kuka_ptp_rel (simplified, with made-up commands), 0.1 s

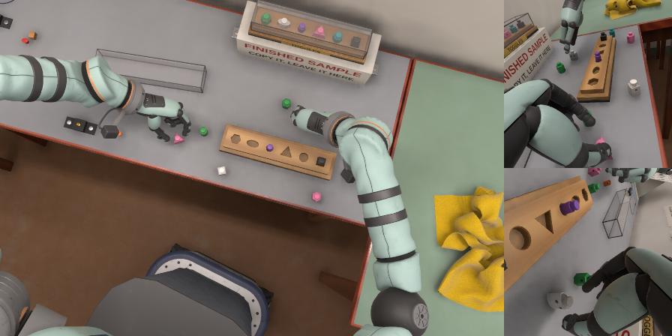R joints 63 30 -43 71 98 -69 -52, 616 -43 43, 42 6 -91, -15 99 0, 20, tips 13 17 105, 12 62 105, 5 36 62. L joints 110 66 -138 103 12 28 93, 459 184 52, -34 -33 -88, -69 72 0, 14, tips 13 -21 104, 13 -58 105, 6 -36 62. Torso joints 213. Base. Camera 332 -52 1070, 13 7 -99, 45 -90 0

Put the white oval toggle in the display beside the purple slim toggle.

R: PTP_REL {A1 -0.36, A2 -0.44, A3 0.01, A4 -0.75, A5 -0.26, A6 0.47, A7 -0.90}
R: GRIP(14.8)
R: SET_thumb({thumb_x -0.2, thumb_y 6.4, thumb_z 0.0})
R: SET_index({index_x 0.1, index_y -4.7, index_z 0.0})
